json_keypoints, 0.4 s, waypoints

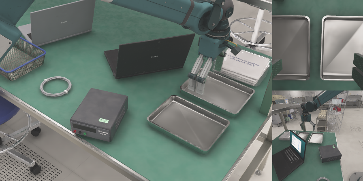R 496 -917 155, -1 0 -100, -71 71 1, 164. Camera -558 -482 1004, 76 -12 -63, -13 -99 2
{"arm": {"points": [496.3, -917.3, 274.5, 560.5, -982.0, 154.0, 430.7, -852.0, 155.1]}}

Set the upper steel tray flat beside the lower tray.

{"done": true}
